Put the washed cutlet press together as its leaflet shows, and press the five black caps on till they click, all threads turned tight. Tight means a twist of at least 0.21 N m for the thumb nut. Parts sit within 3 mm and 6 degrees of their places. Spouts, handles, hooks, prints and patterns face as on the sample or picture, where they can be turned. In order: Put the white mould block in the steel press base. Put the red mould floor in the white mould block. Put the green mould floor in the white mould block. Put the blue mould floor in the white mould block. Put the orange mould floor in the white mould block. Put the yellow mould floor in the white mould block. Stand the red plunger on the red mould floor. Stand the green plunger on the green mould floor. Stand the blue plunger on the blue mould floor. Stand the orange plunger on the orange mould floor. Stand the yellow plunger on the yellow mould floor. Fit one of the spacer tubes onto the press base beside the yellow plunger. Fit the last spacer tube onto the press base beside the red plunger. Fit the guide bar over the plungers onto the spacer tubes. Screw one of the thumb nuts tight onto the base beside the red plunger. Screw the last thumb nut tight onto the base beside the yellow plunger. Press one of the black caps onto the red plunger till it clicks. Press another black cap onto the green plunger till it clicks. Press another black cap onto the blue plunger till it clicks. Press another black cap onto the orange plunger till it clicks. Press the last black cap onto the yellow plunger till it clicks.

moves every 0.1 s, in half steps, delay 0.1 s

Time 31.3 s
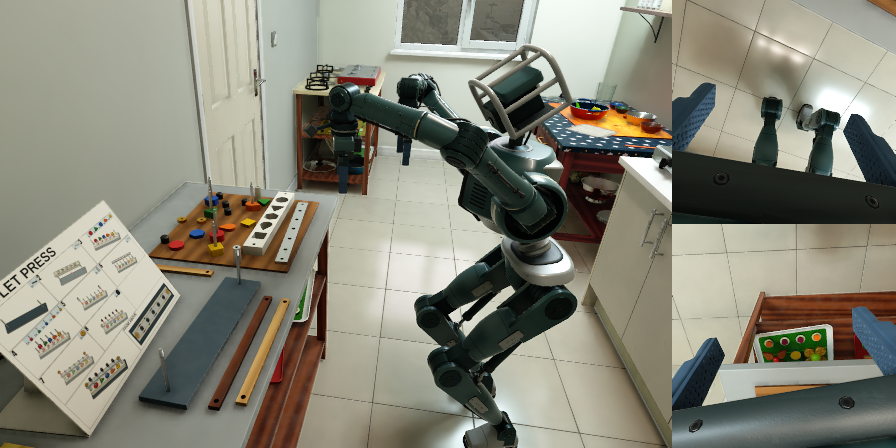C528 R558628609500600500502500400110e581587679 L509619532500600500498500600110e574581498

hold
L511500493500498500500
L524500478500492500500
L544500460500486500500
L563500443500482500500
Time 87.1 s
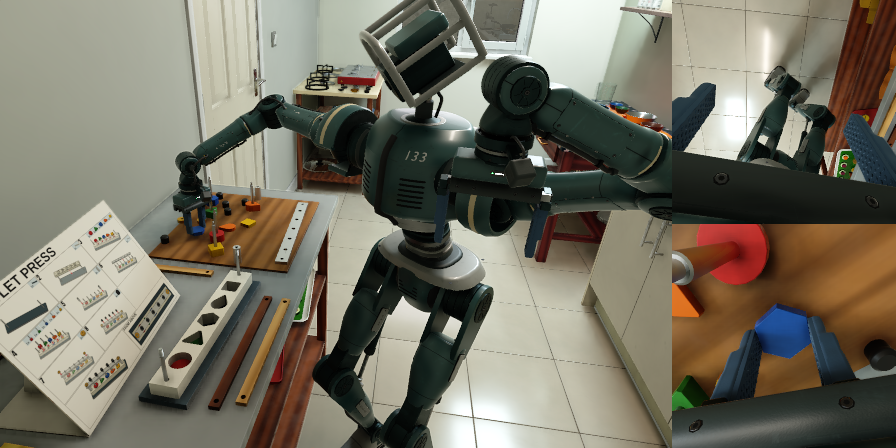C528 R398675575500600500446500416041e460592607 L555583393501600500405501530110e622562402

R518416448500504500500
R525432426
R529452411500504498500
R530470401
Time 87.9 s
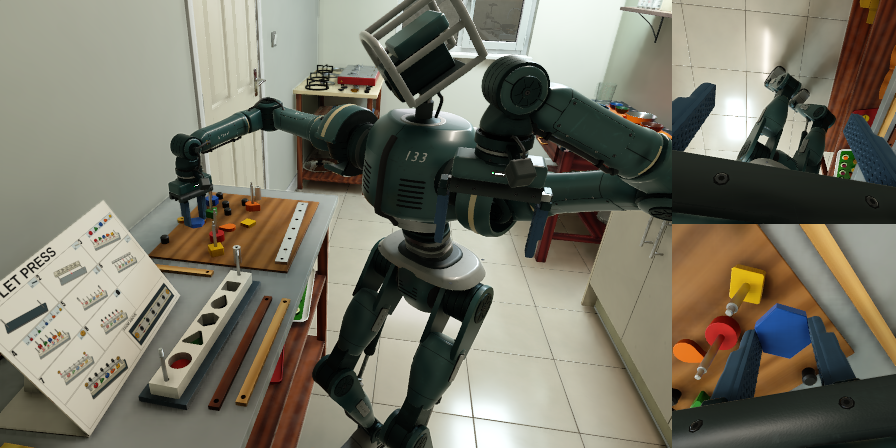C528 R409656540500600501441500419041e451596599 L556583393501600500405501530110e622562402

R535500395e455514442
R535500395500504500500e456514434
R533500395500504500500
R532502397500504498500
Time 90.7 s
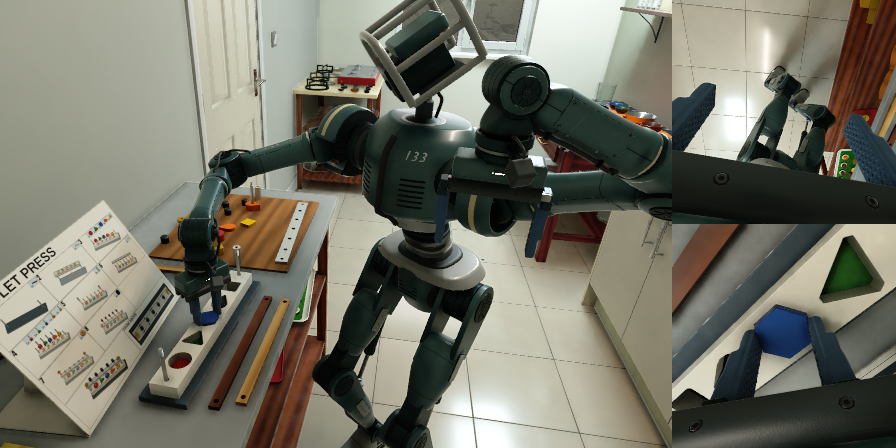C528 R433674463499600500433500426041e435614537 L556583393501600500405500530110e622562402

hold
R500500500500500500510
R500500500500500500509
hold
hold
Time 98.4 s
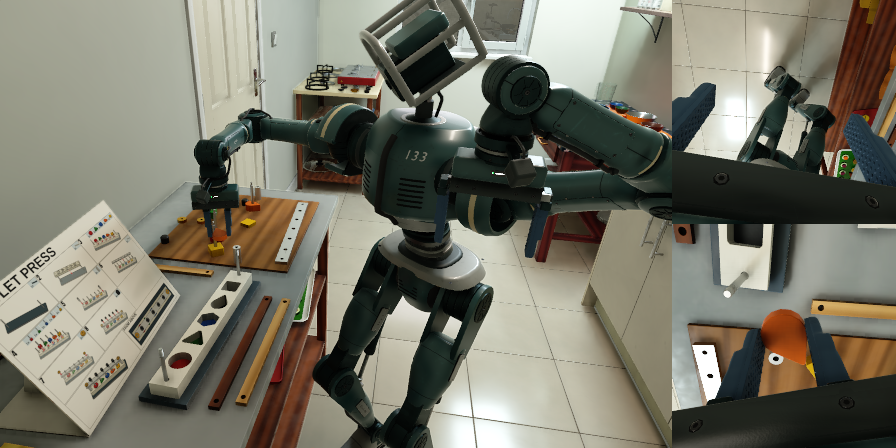C528 R431649511500600500400500493036e442601585 L555583393501600500405501530110e622562401

R512510413500538500500e465522419
R514514415500536500500e471518420
R514520417500536500500e478520419
R512530421500536500500
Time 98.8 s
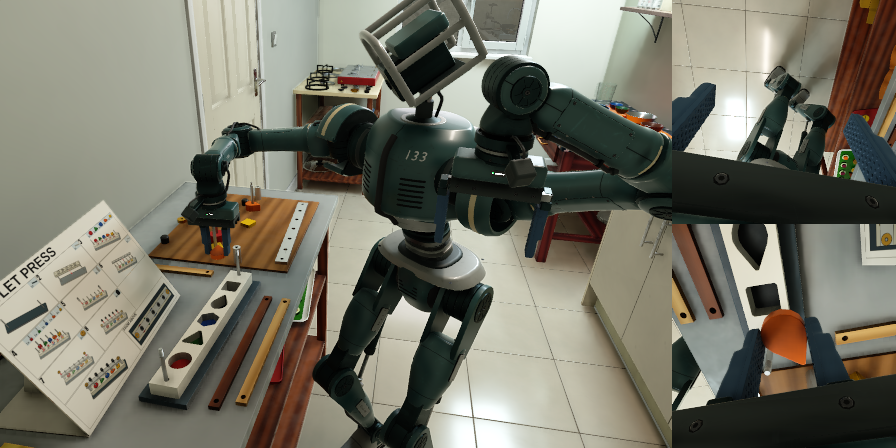C528 R434653492500600500402500520036e435606566 L556583393501600500405501530110e622562401

R511540425500536500500
R509556439498536500500
R507566455498534500500
R503560476500524500500
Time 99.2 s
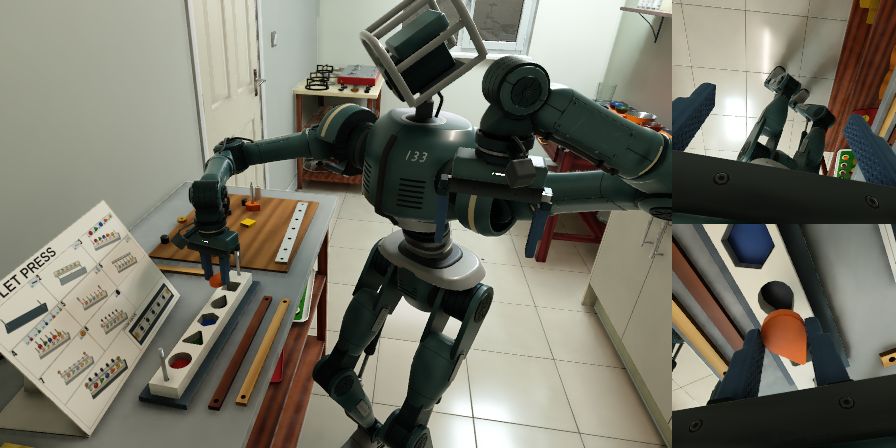C528 R436664479500600500411500546036e435613553 L556583393501600500405501530110e622562401

R501544490500514500500
R500524498
hold
hold
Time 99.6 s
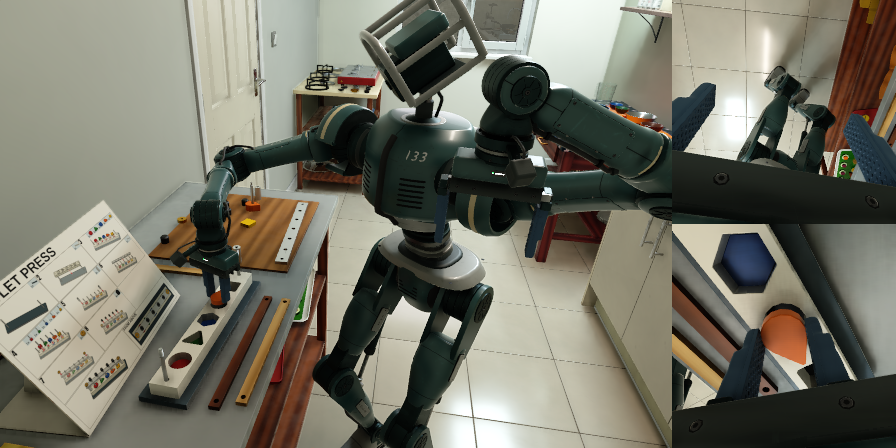C528 R436670477500600500414500551036e435616552 L555583393501600500405500530110e622562402

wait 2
R500500500
R500504500
R498508500
R498512500
R500512500502500502500
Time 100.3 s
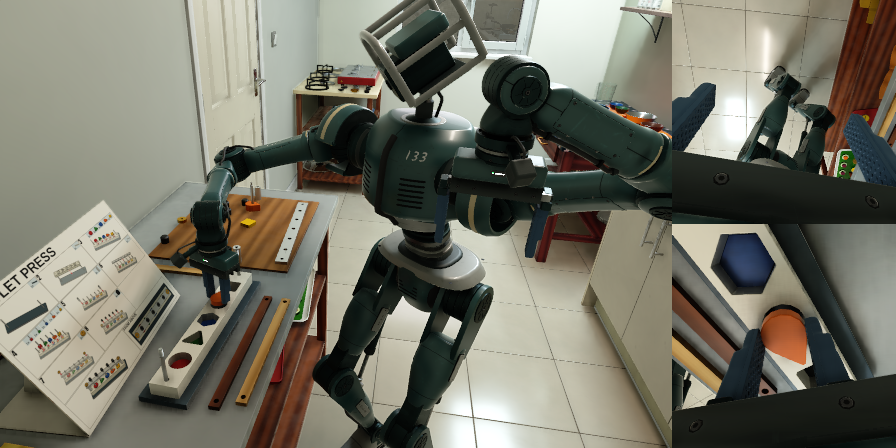C528 R436671477500600500414500551036e436616552 L556583393501600500405500530110e622562401

R502512500
R502510500
R500506500
hold
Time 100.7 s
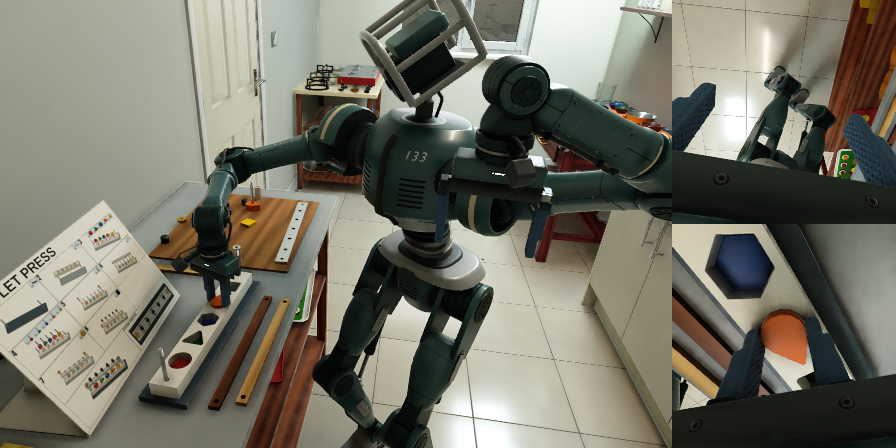C528 R436674477499600501414499551036e436617552 L556583393501600500405500530110e622562401

hold
R500500500500500500510
hold
hold
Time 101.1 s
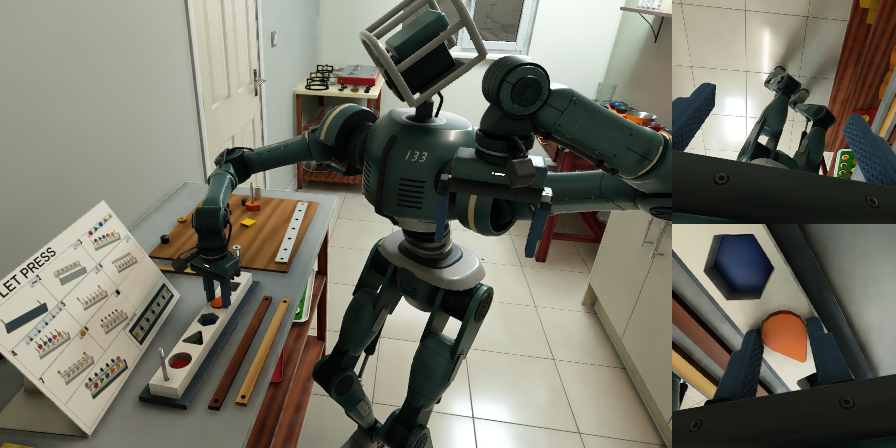C528 R436674477499600501414499551046e436617552 L556583393501600500405500530110e622562401

hold
hold
hold
R500480500
R500458502
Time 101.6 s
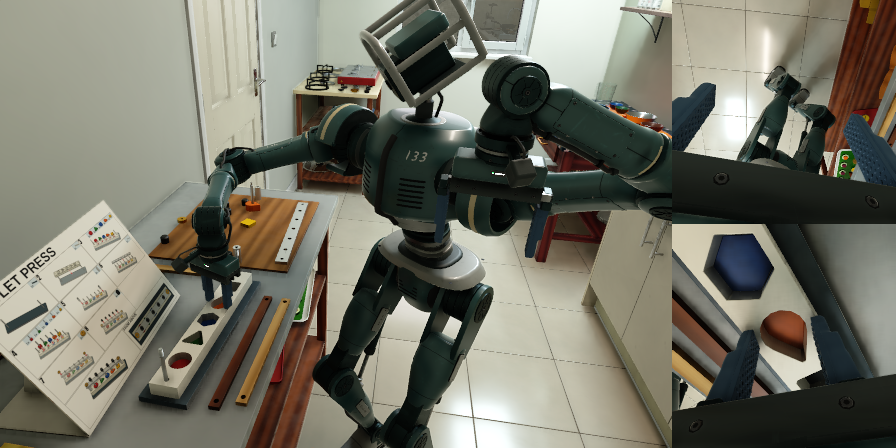C528 R436672477499600501414499551046e436616552 L555583393501600500405501530110e622562401

R499434512
R499420528500500498507
R498422552
R499436572
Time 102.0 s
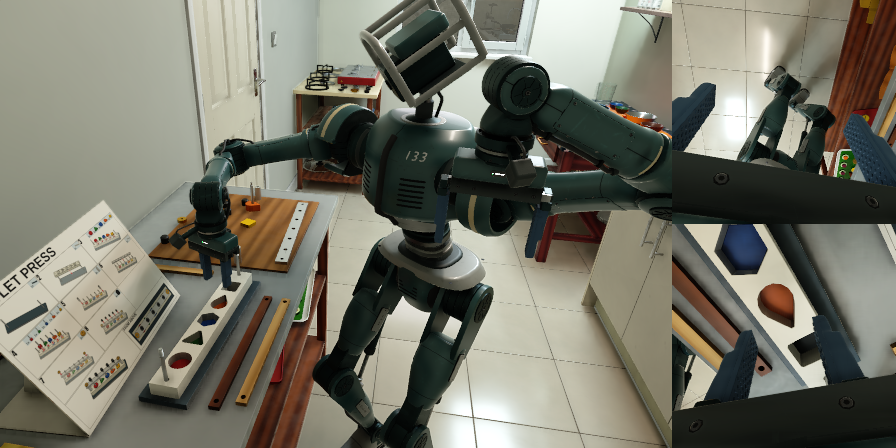C528 R436657484500600500414500551053e435610558 L556583393501600500405500530110e622562401

R499454589500500500500
R498472598
R498490602
R498500602
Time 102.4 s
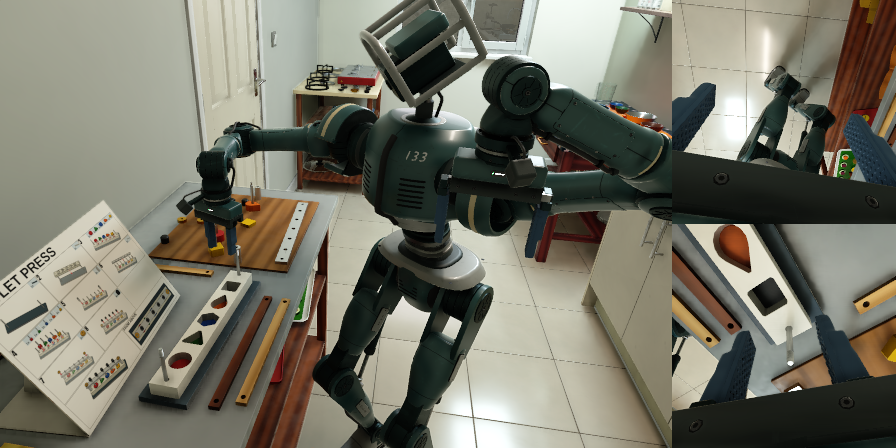C528 R436650504499600500414499551053e439604578 L556583393501600500405500530110e622562401

R498506602
R498506602
R498508604
R498508604
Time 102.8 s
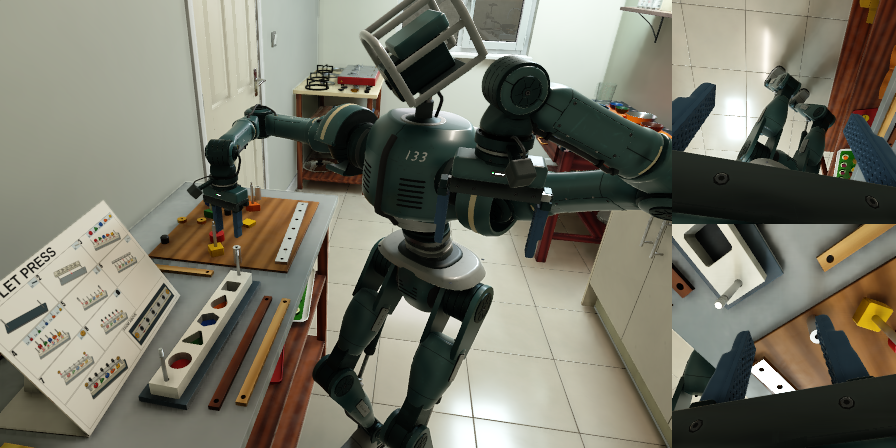C528 R435651527500600500414499551053e452595600 L555583393501600500405500530110e622562401

R498508604
R498508602500500500500e585454565
R498508602
R498506602
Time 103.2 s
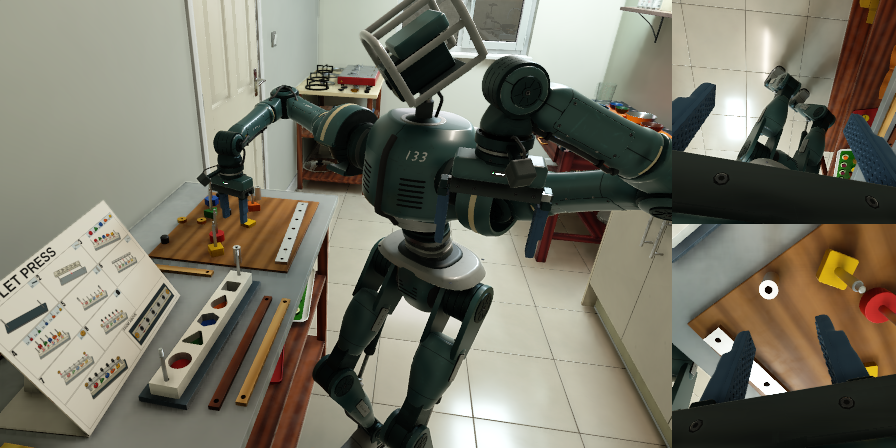C528 R435653550500600500414500551053e471584614 L556583393501600500405500530110e622562401

R498508604
R498510604500500500500
R498514604e570478520
R498520602e561488515
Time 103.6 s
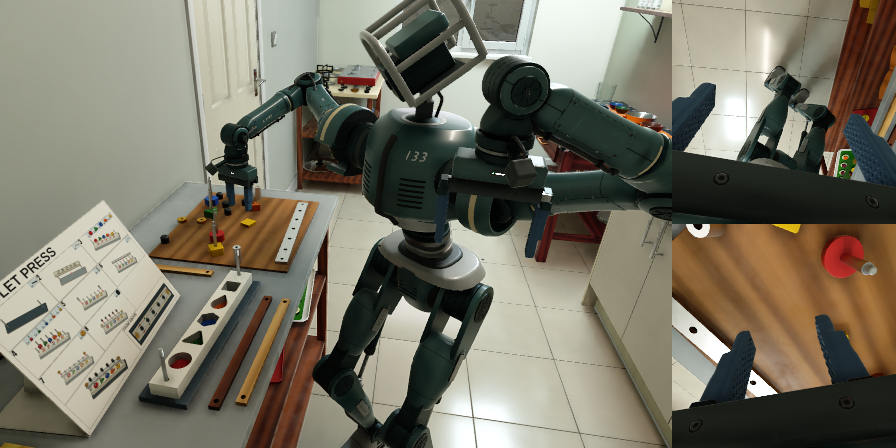C528 R435655573500600500414500551053e488577620 L556583393501600500405500530110e622562401

R496532596
R497546590
R497560572
R500570552
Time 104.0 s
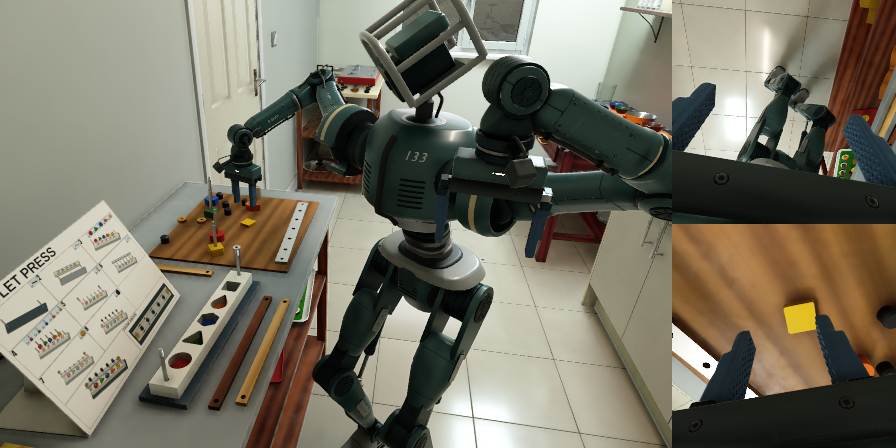C528 R435665592500600499414501551053e494576621 L556583393500600500405500530110e622562402

R501562528e484516500
R499544510e486516500
R500522502
R500508500
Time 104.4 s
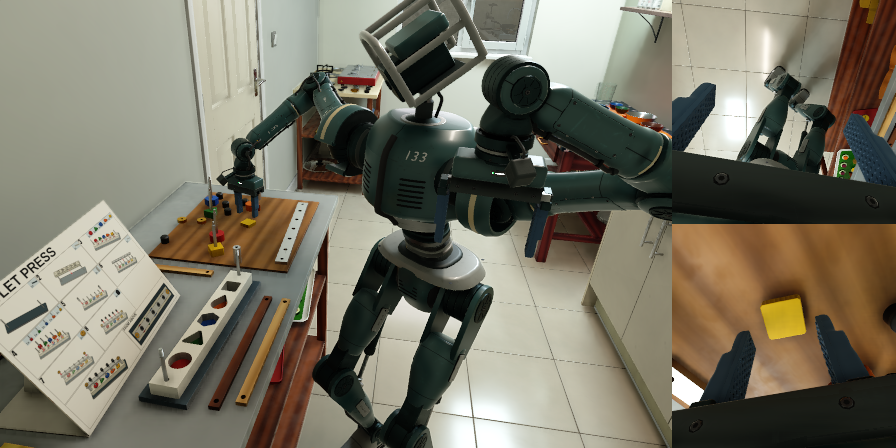C528 R435675596501600500414501551053e491579621 L555583393501600500405500530110e622562402

hold
hold
R500514500500502500500
R500530498
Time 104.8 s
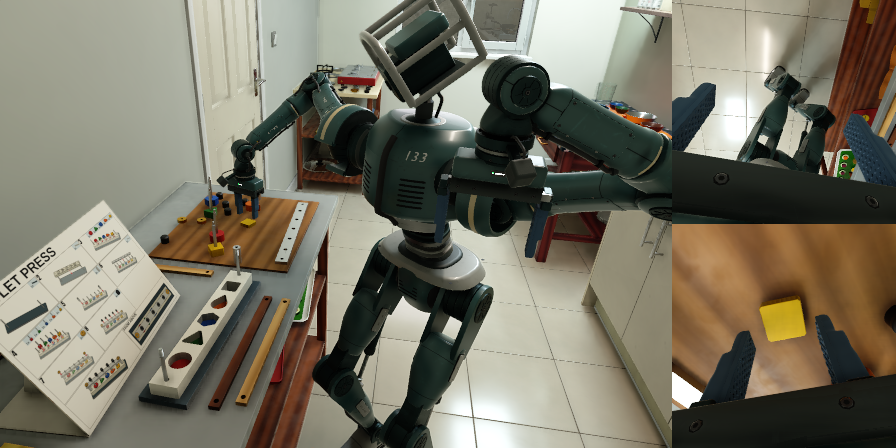C528 R435676595500600500414500551053e490579621 L556583393501600500405500530110e622562402

R500532498500502500500
R500524500
R500512502
hold
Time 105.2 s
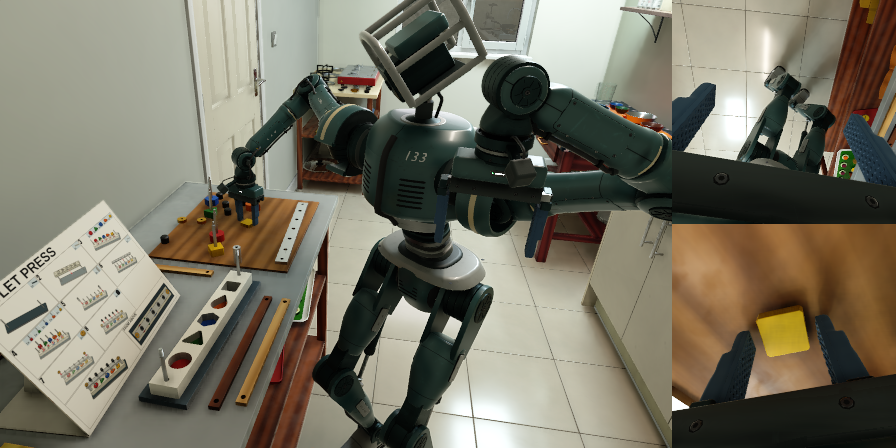C528 R435682595500600500415500552053e487580621 L555583393501600500405500530110e622562402

hold
R500500498500500500460
R500502498500500500460
R500502500500500500460
R500500502500500500460
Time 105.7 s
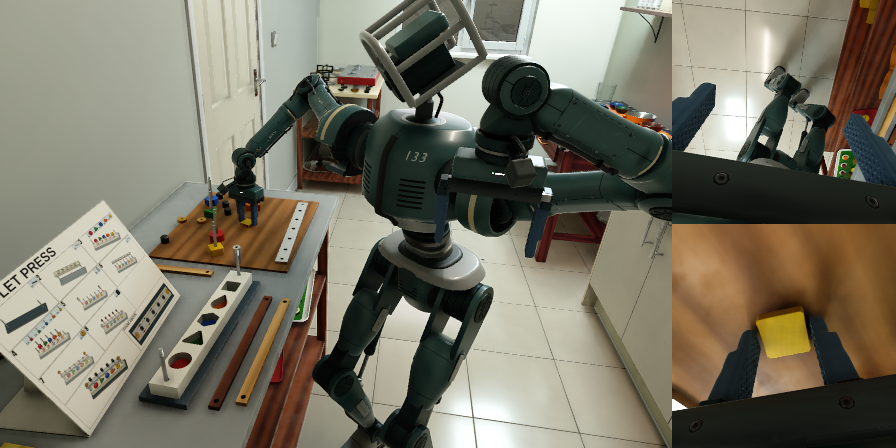C528 R435682595500600500415500552038e487580621 L556583393501600500405500530110e622562402

R500500500500500500490
R500500500500500500490
R500500500500500500490
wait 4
R499482494
R500464482
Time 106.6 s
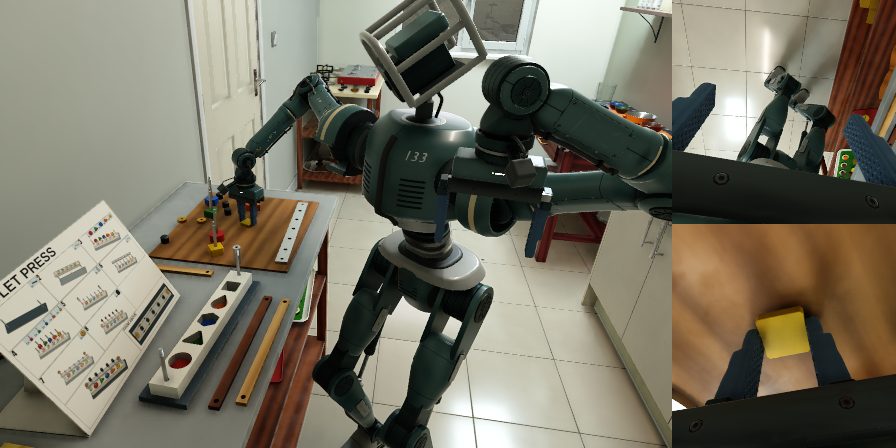C528 R434680595500600500415500552037e488580621 L555583393501600500405501530110e622562402

R503456454500498500500
R503456424500496500500e494502499
R501460405500494500500e480510498
R502462400500490500500e463514490
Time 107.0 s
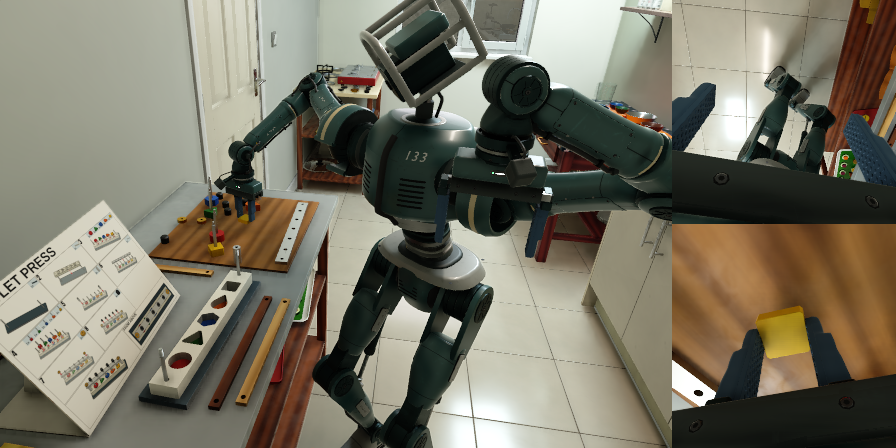C528 R435671580500600500413500550037e487580620 L556583393501600500405501530110e622562402

R504464400500488500500e454516484
R504466400500490500500e448522482
R504466398498490498500e440528477
R504466398498488498500
